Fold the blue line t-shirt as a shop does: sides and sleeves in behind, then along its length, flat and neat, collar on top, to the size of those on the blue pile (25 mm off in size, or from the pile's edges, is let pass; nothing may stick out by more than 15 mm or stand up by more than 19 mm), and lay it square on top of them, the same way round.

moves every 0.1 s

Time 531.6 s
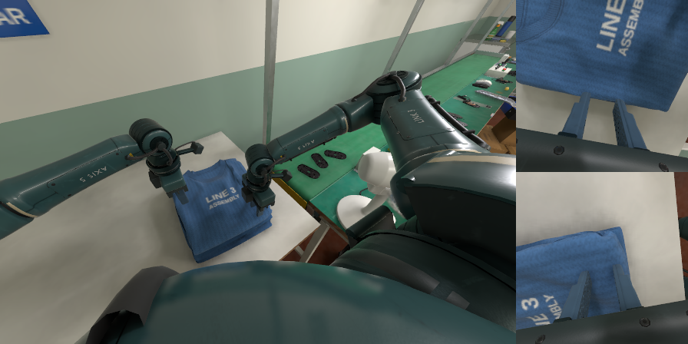C546 R499625325497600498551500414029e567537338 L444606325497600504550505414031e399552264 E470546

R500510500e496503501
R500511500
R500508500
hold
hold
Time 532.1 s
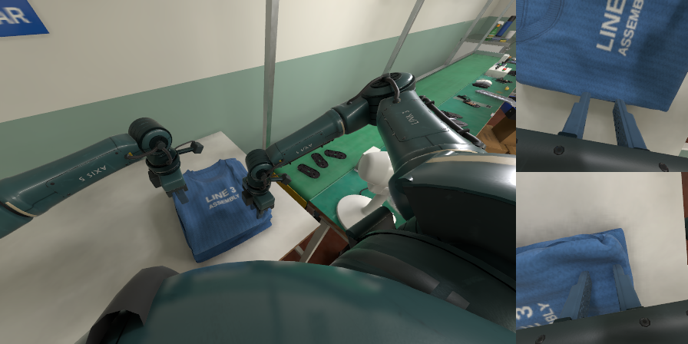C546 R498628325497600498551500414029e566538338 L444606325497600505550505414031e399552264 E470546

hold
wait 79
R500499501
R500495501
R500492501
R500489500
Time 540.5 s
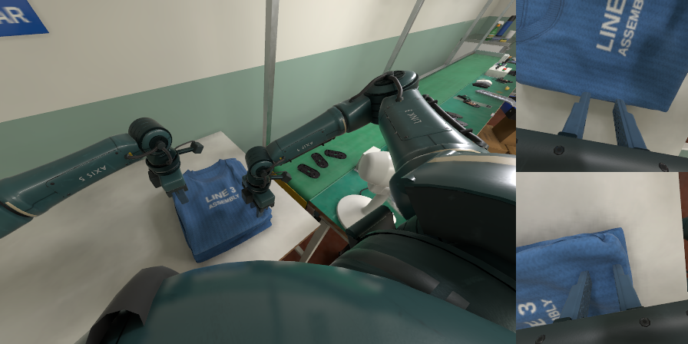C546 R498625325497600498551500414029e566537338 L444606325497600504550505414031e399552264 E470546

R500487500
R501485501
R502481505
R504478511
R505476517
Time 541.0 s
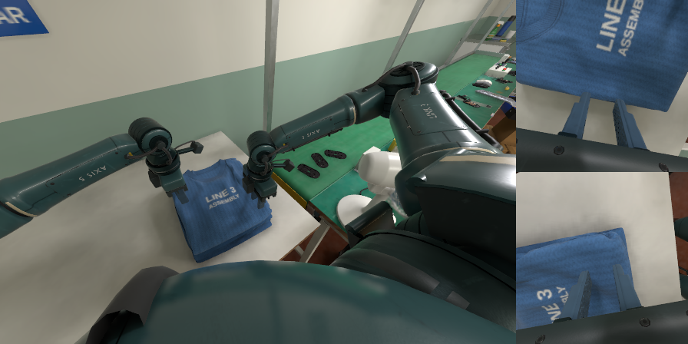C546 R500616328497600498551500414029e570533337 L444606325497600504550505414031e399552264 E470546

R505476519
R502480518
R500485516
R497488515e497493500
R496491514e495494501
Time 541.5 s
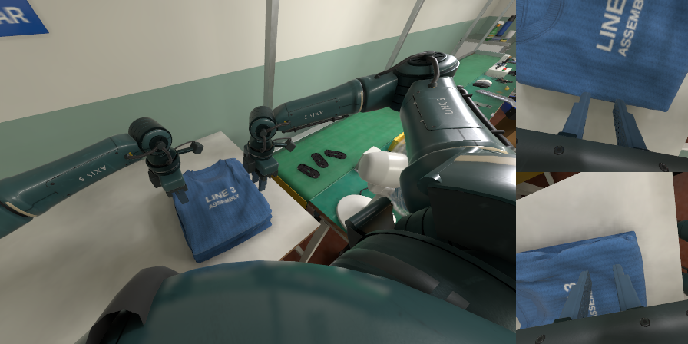C546 R500606337497600498551500414029e574529335 L444606325497600504550505414031e399552264 E470546

R497495508e496497501
Re499498500
hold
R500500500
R498500503
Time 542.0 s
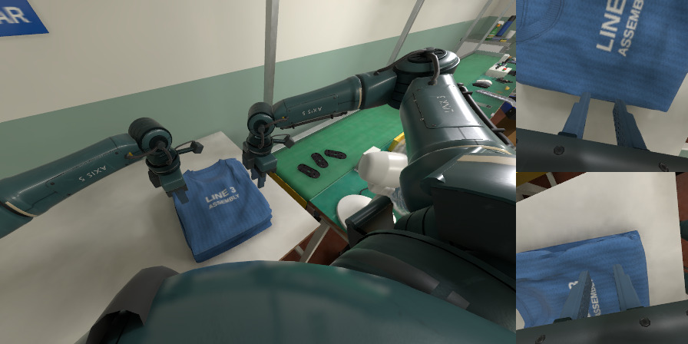C546 R499605339497600498551500414029e573528335 L444606325497600504550505414031e399552264 E470546

R492500514
R485500527
R481500533
R481500533
R481500533
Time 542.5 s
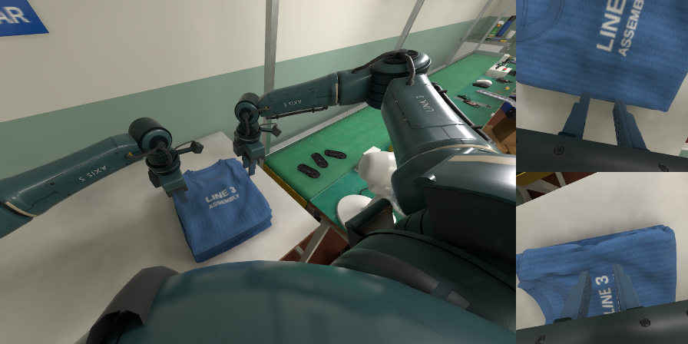C546 R490605354497600498551500414029e564529338 L444606325497600504550505414031e399552264 E470546

R483500531
R489500519
R496500507
hold
hold
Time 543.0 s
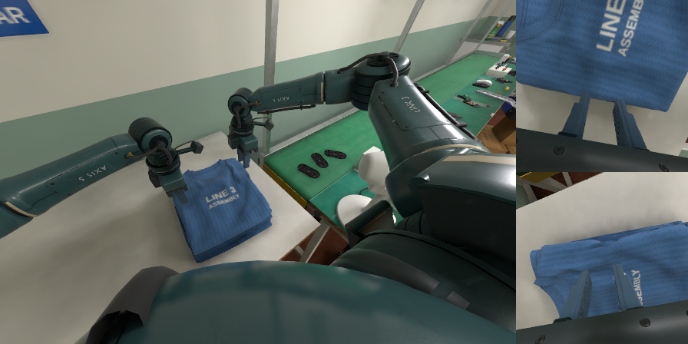C546 R487606361496600498551500414029e558530339 L444606325497600504550505414031e399552264 E470546

R508502486 L496496497500500500503
R515505473 L493492493500500500508
R518506468e522496495 L490490489
R517507470 L488490487500500500505
R515509472 L484490485
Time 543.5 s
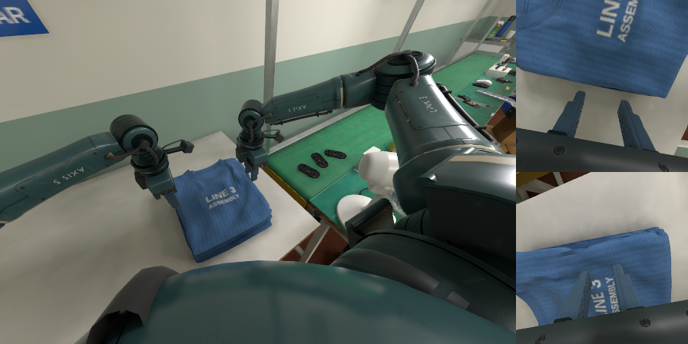C546 R494608347496600499551501414029e566529338 L439601320497600505550505414044e394550260 E470546

R514510473 L483490483500500500505
R513511475 L482490481
R512512477 L480489479500500500514
R512514478 L474488475
R511515479 L470488471500500500519
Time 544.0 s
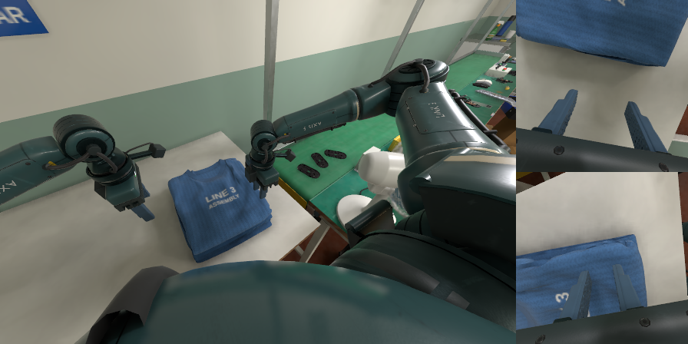C546 R501615334497600498551500414029e573532336 L427595308497600505550506414068e384548248 E470546

R509516482 L470489470
R507516487 L474490472499500500511
R504514493e497502501 L481493480
R501512498e497503501 L488495487499500500507
R500511501e497504502 L492496491
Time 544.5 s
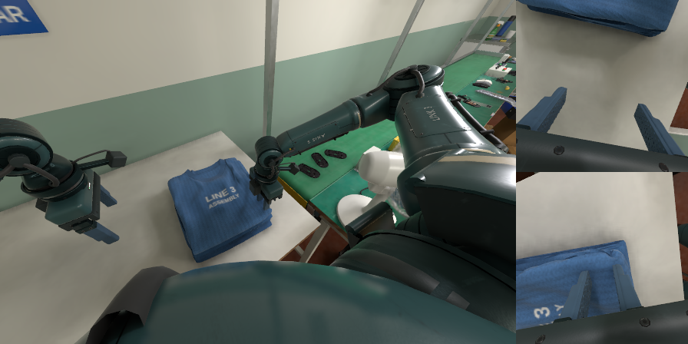C546 R504622329497600498551500414029e574533336 L417590296498600505550505414090e376545233 E470546

R500510500 L493497493500500500507
R500509500 L494497494
R500510500 L495499494500500500506
R500507501 L495497496
R500507500 L496498496500500500507
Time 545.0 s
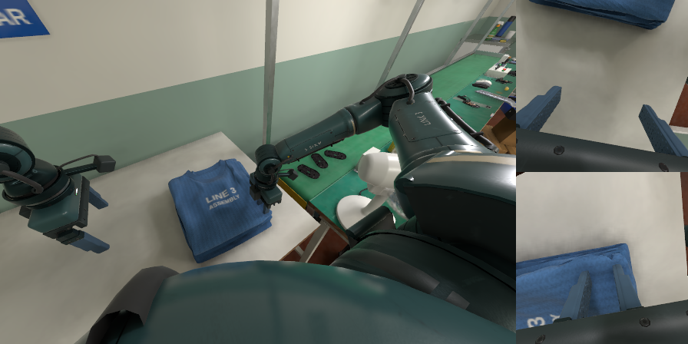C546 R504628329497600498551500414029e572538336 L414590293498600505550506414108e374545229 E470546

R500506500 L498499497
R500505500
hold
L500500500
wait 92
R501500500
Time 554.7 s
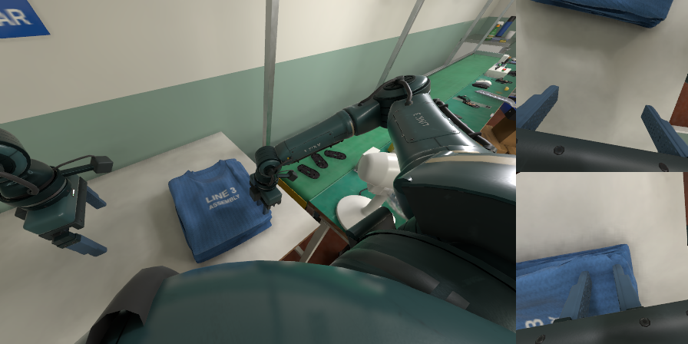C546 R504629329496600498551500414029e572538337 L414590293498600505550506414110e374545228 E470546

R501496500
R500492500
R500489500
R500486500
R500484500
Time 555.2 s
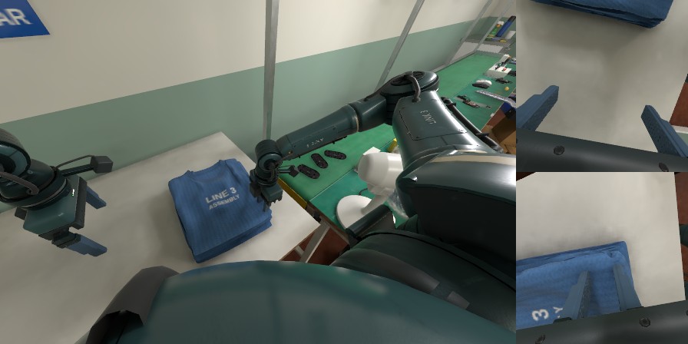C546 R504623329497600498551500414029e574537336 L414590293498600505550505414110e374545228 E470546

R499481503
R498478506e503488498
R497476509e502488498
R496476511e502489498
R495480512
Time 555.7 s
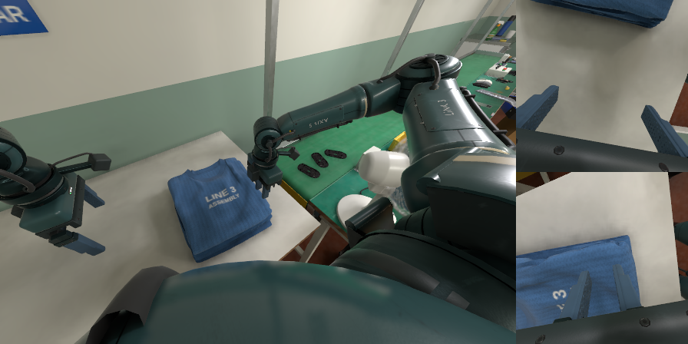C546 R502610334496600498551500414029e575529335 L414589293498600505550505414110e374544228 E470546

R495485511
R494488510
R494491509
R496495506
hold
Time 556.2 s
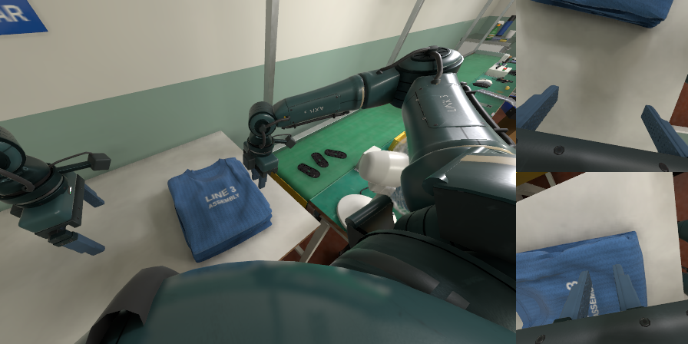C546 R500605338497600498551500414029e574527335 L414588293498600505550505414110e374544228 E470546

hold
hold
R492500514
R484500528
R481501534
R481501533
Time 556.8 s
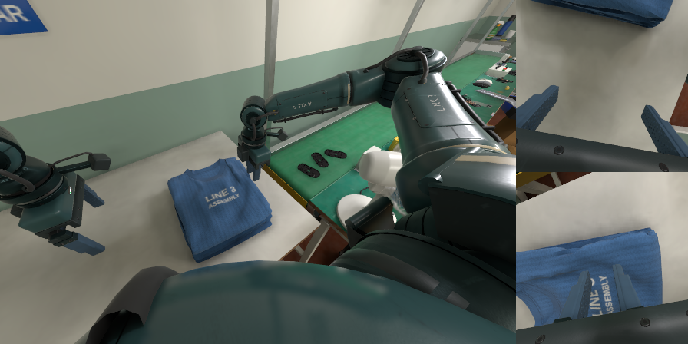C546 R495605345497600498551500414029e567528337 L414588293498600505550505414110e374544228 E470546

R481500533
R483499531e477499505
R490500519
hold
R500500500
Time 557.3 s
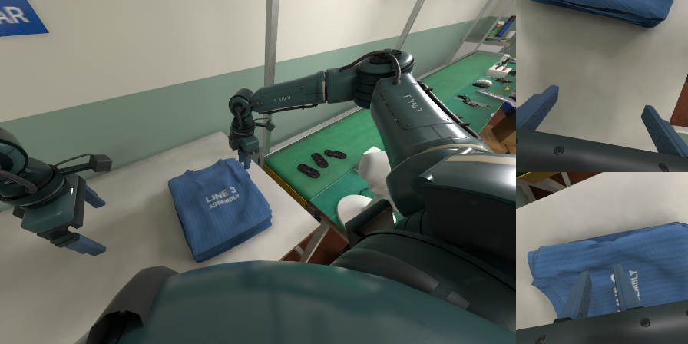C546 R487606359497600498551500414029e558529339 L414589293498600505550505414110e374545228 E470546

hold
hold
hold
R501493501500500500514
R502485502500500500527
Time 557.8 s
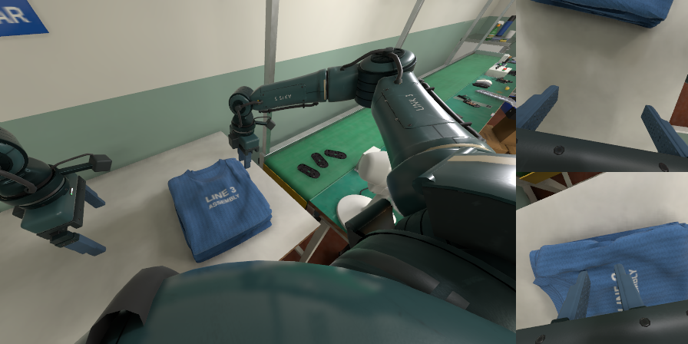C546 R487603360496600498551500414037e559528339 L414589293498600505550505414110e374545228 E470546

R503481501
R503482501500500500528
R503482501
R502482501500500500523
R502482501
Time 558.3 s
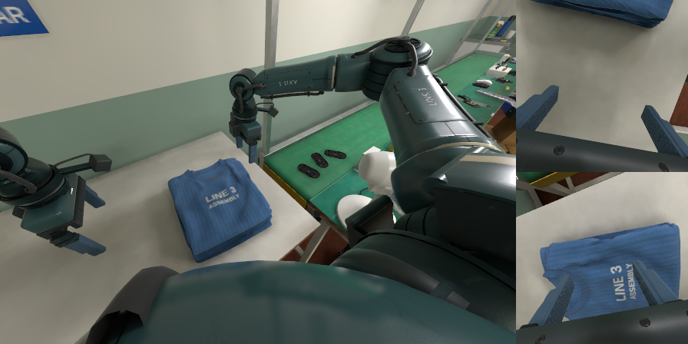C546 R489594360496600499551501414078e561525338 L414589293498600505550505414110e374545228 E470546

R503482502500500500519
R503482502
R503482501500500500518
R503482501
R502483502
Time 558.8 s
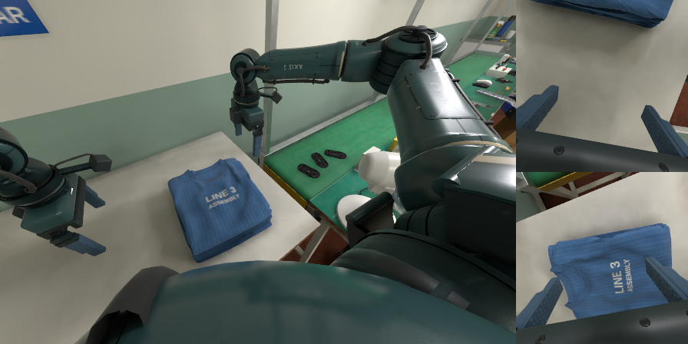C546 R490584361496600499551501414110e563521337 L414589293498600505550505414110e374545228 E470546

R501490501
hold
hold
R496512505500500500486
R493524510501500500473
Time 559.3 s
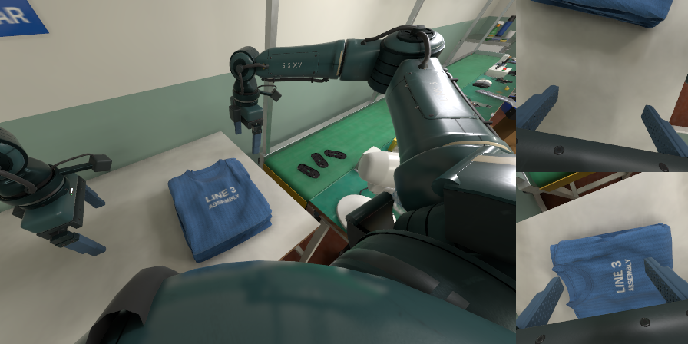C546 R489585363496600499551501414103e562521337 L414589293498600505550506414110e374545228 E470546

R491529512501500501500
R492527512502501501470
R492526511502500501500
R493525510502500501475
R493523510
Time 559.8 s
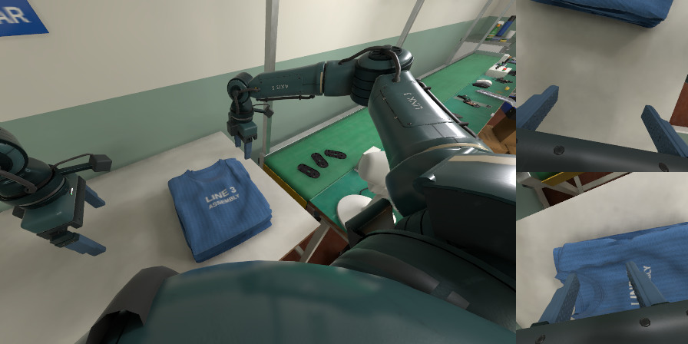C546 R485599368495600501550504414058e557528339 L414589293498600505550505414110e374545228 E470546

R493522510502500501479e490507502
R494521509502500501500
R494521508502500501481
R494520508502500501500
R494519508502500501481
